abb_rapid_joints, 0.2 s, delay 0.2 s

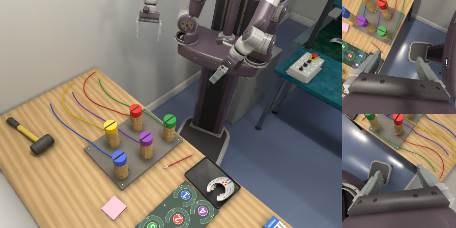R joints 73 -14 8 144 35 47 56, 208 -340 1170, 40 12 -91, 42 -90 7, 94. L joints -7 -2 2 134 37 42 65, 337 67 1189, 12 -42 -90, -99 5 -15, 94. Torso joints 814. Base. Camera 1253 227 1941, -62 -24 -75, -42 91 5
T_ROB_R: MoveAbsJ [72.9,-14.0,8.3,143.9,35.2,47.1,55.6], vmax, fine, tool0;
T_ROB_R: g_MoveTo 94.0;
T_ROB_L: MoveAbsJ [-6.6,-1.8,2.3,133.6,37.2,41.6,64.6], vmax, fine, tool0;
T_ROB_L: g_MoveTo 94.0;
Set_torso [813.8];
Set_base [0.0,0.0,0.0];

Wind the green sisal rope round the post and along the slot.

T_ROB_R: MoveAbsJ [74.7,-14.2,8.3,144.0,35.0,48.0,54.2], vmax, fine, tool0;
T_ROB_L: MoveAbsJ [-6.9,-2.9,2.2,134.6,37.1,41.4,64.8], vmax, fine, tool0;
Set_base [44.6,4.7,-0.1];
